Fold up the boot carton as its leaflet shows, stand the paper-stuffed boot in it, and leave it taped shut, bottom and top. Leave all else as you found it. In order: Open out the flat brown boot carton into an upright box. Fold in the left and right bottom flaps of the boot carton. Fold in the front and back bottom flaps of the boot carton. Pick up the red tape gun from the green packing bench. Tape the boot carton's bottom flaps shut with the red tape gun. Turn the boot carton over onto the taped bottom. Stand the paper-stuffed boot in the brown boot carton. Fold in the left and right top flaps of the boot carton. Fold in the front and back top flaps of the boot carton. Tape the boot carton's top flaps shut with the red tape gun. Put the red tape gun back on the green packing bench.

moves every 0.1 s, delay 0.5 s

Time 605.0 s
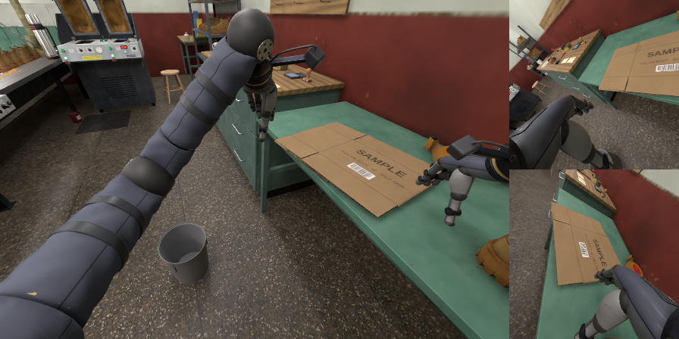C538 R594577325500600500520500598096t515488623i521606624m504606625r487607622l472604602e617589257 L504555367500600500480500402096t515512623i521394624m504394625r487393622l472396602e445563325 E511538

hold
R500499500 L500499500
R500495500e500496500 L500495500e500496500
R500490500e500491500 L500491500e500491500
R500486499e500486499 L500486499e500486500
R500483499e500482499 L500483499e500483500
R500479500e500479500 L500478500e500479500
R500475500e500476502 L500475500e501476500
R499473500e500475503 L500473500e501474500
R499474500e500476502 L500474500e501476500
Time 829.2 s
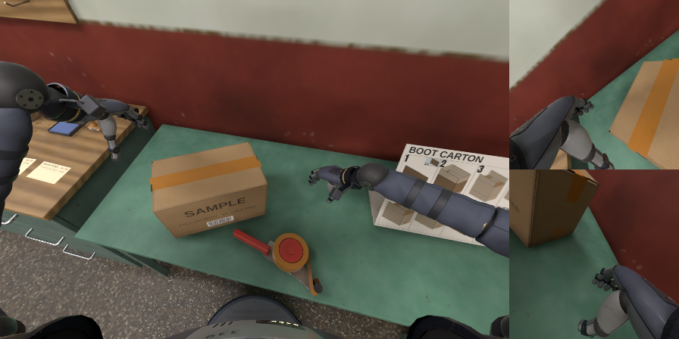C552 R555652347500600500452500588070t515504624i521589625m504589625r487590622l472592608e620583268 L418588344500600500475500403096t515512623i521395624m504394625r487393622l472395602e373586268 E500552

R486501535501521500500e465511527
R482501542501521500500 Le503503502
R479503547500520499500
R479506546500518499500
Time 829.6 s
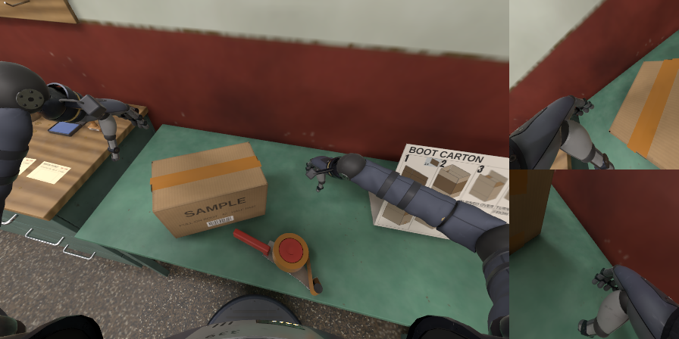C552 R551652359500600500483500598070t515504624i521589625m504589625r487590622l472592608e611591275 L418588344500600500475500403096t515512623i521395624m504394625r487393622l472395602e373586268 E500552

R482510539500514499500
R488516524501508500500
R495521511501504500500
R500527503
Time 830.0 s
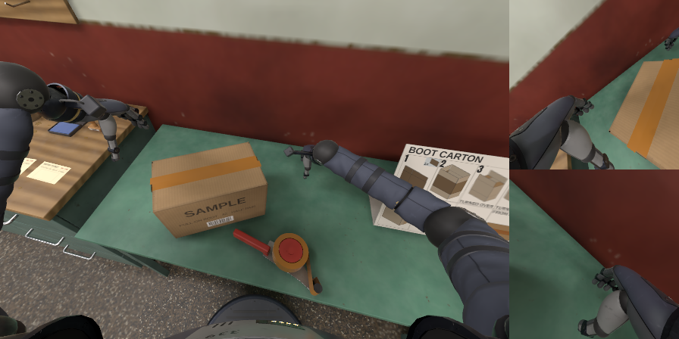C552 R544653376499600500513500599070t515504624i521589625m504589625r487590622l472592608e595596287 L418588344500600500475500403096t515512623i521395624m504394625r487393622l472395602e373586268 E500552

R500527500
R500518499
hold
hold
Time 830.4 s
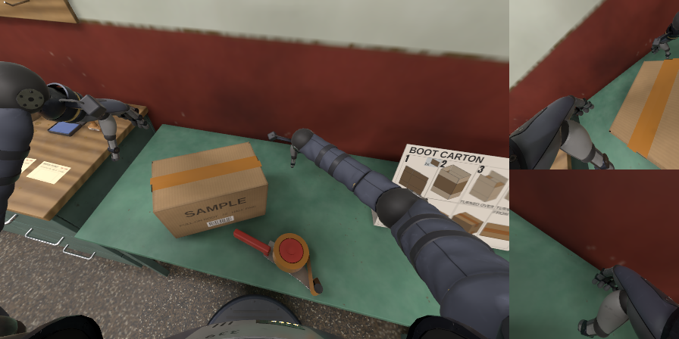C552 R538658389500600500531501595070t515504624i521589625m504589625r487590622l472592608e575597298 L418588344501600500475500403096t515512623i521395624m504394625r487393622l472395602e374587268 E500552

hold
hold
R500500500
Rt500493500i500508500m500508500r500508500l500506497
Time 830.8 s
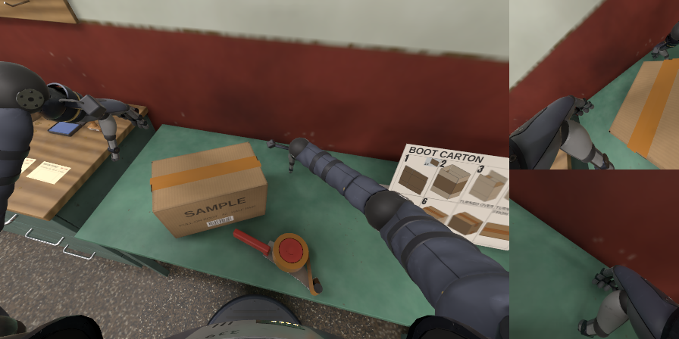C552 R538667390500600500531500595070t515504624i521589625m504589625r487590622l472592608e569599298 L418588344500600500475500403096t515512623i521395624m504394625r487393622l472395602e374587268 E500552

Rt500485499i500516499m500516500r500512500l501508496
R500499500t500481496i500523494m500519497r500520497l501514492
Rt500479493i500520491m500523491r500525490l499521486
Rt503480490i500518489m500515492r500518491
Rt502486492m500511493l499510492
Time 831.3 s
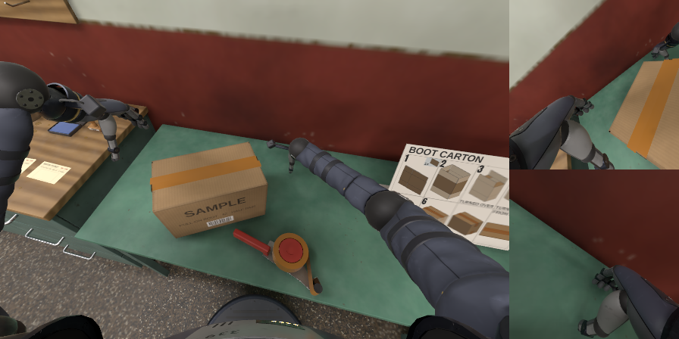C552 R538667390500600500531500595070t515504624i521589625m504589625r487590622l472592608e569599298 L418588344500600500475500403096t515512623i521395624m504394625r487393622l472395602e374587268 E500552

Rt499493495i500506496m500506496r500505496l499505495
Rm500504497
hold
hold
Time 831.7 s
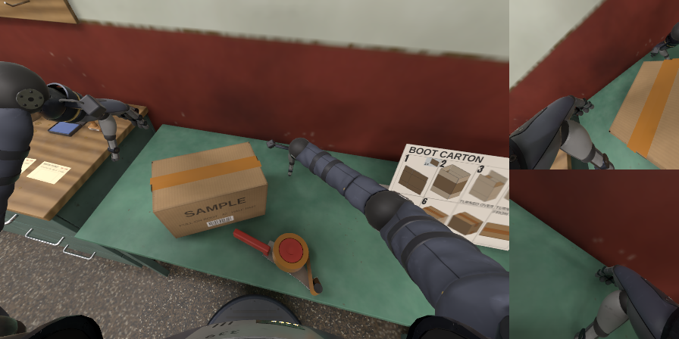C552 R538667390500600500531500595096t515484621i521612621m504611622r487612618l473608600e569599298 L418588344500600500475500403096t515512623i521395624m504394625r487393622l472395602e374587268 E500552

hold
hold
hold
hold
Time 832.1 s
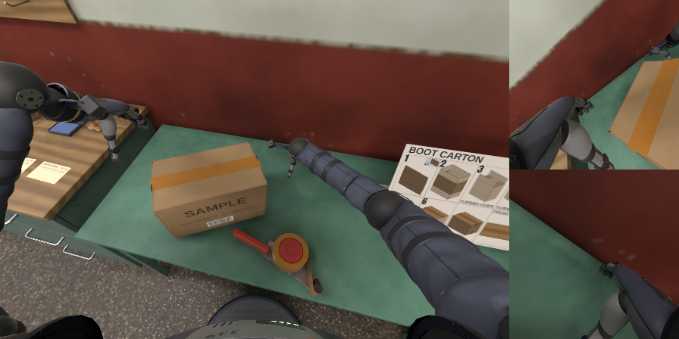C552 R538667390500600500531500595096t516470613i521623613m504623615r487623611l471619590e569599298 L418588344500600500475500403096t515512623i521395624m504394625r487393622l472395602e374587268 E500552

R500492500
R500477500e511492503
R500465500
R500462499
R500462500
R500463500
R500471500
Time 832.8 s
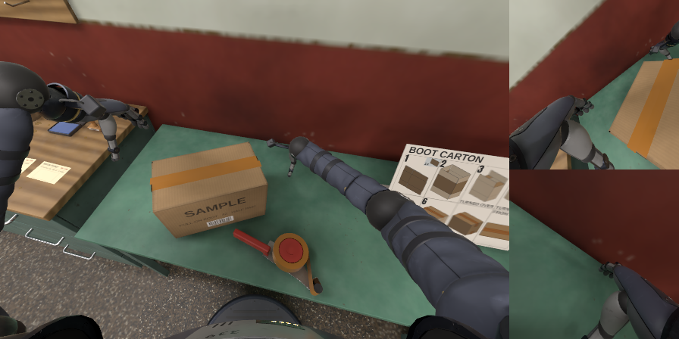C552 R538665390500600500531500595096t515470613i521623613m504623614r487624610l471620589e570599298 L418588344500600500475500403096t515512623i521395624m504394625r487393622l472395602e374587268 E500552

R500485500
R500497500
hold
hold
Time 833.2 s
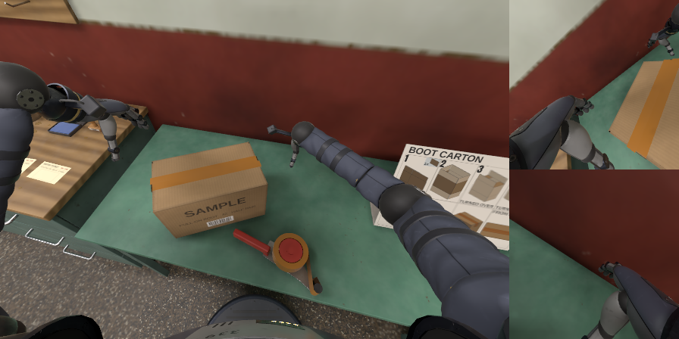C552 R538648390500600500531500595096t515470613i521623613m504623614r487624610l471620589e576595299 L418588344500600500475500403096t515512623i521395624m504394625r487393622l472395602e374587268 E500552

hold
R502500486500488500500
R503499472500477500500e538501481
R505499465500472500500e544499477
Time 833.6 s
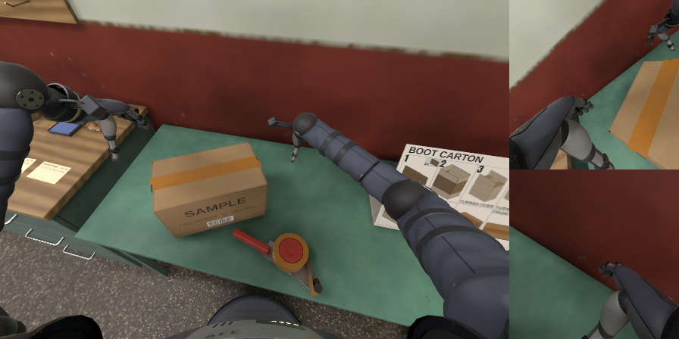C552 R538643390500600500531500595096t515470613i521623613m504623614r487624610l471620589e577593300 L418588344500600500475500403096t515512623i521395624m504394625r487393622l472395602e374587268 E500552

R505499465500472500500e540496477
R504500465500472500500
R503499466499472501500
R503499465499471501500
R503499465499471501500
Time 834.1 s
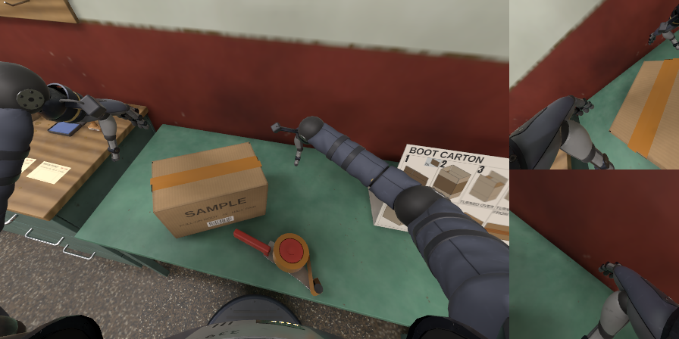C552 R539643384500600500515500599096t515470613i521623613m504623614r487624610l471620589e585593296 L418588344501600500475500403096t515512623i521395624m504394625r487393622l472395602e374587268 E500552

R502500465500472500500
R501500466500472500500
R499500466499472501500
R498499466499472501500
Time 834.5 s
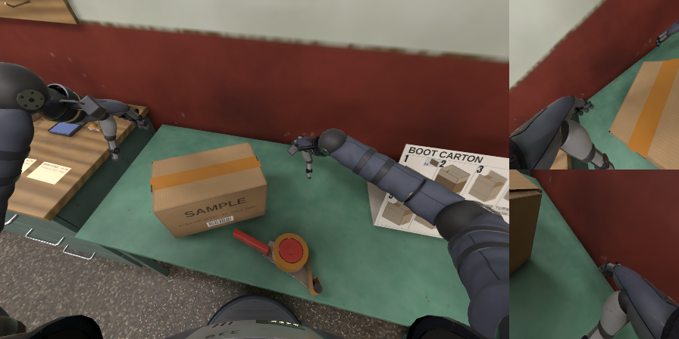C552 R540643370501600500475500597096t515470613i521623613m504623614r487624610l471620589e600591286 L418588344501600500475500403096t515512623i521395624m504394625r487393622l472395602e374587268 E500552

R497499466499471500500
R496499466499471500500
R494500466499472501500
R493501466500472501500
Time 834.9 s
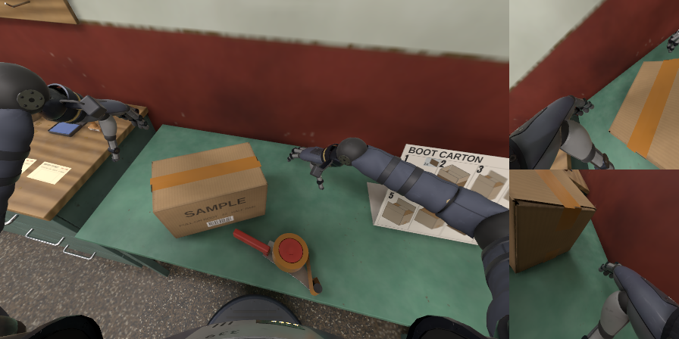C552 R541642355501600501438500578096t515470613i521623613m504623614r487624610l471620589e611586279 L418588344500600500475500403096t515512623i521395624m504394625r487393622l472395602e374587268 E500552

R491501466500472500500
R490500467499472500500
R489500467499472500500e497500506
R488501467499472500500e496500507
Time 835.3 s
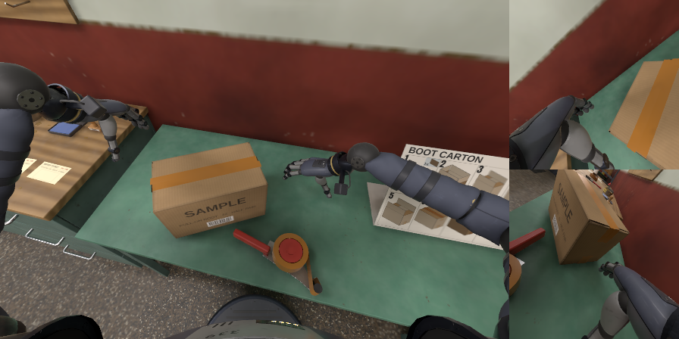C552 R539642341500600500411500546096t515470613i521623613m504623614r487624610l471620589e615583275 L418588344500600500475500403096t515512623i521395624m504394625r487393622l472395602e374587268 E500552

R487501467499472500500
R487501467499472500500
R487500467500472500500
R486500467500473500500
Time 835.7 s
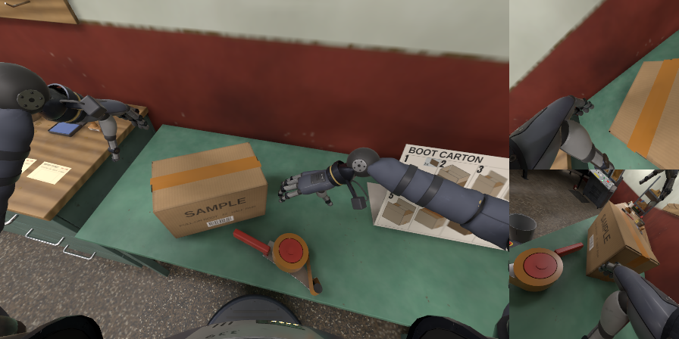C552 R536642327500600500400500506096t515470613i521623613m504623614r487624610l471620589e616583274 L418588344500600500475500403096t515512623i521395624m504394625r487393622l472395602e374587268 E500552

R486501467500473500500
R488501469499474500500
R493500480499484500500
hold
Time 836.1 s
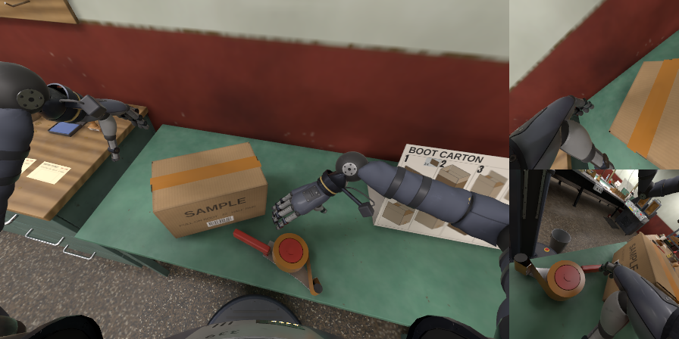C552 R530643312500600500406500465096t515470613i521623613m504623614r487624610l471620589e614584277 L418588344500600500475500403096t515512623i521395624m504394625r487393622l472395602e374587268 E500552

hold
R500500500500500500500
R500503500
R499516498500498500500
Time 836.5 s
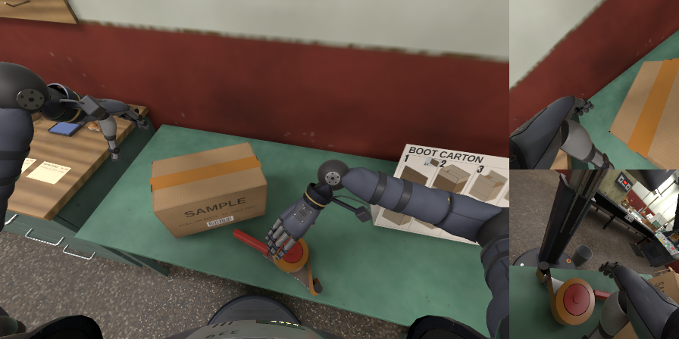C552 R525643299500600500428500431096t515470613i521623613m504623614r487624610l471620589e609587281 L418588344500600500475500403096t515512623i521395624m504394625r487393622l472395602e374587268 E500552

R499531496500496500500
R500535495500496500500
R501533496500497500500
R500527498e494508499
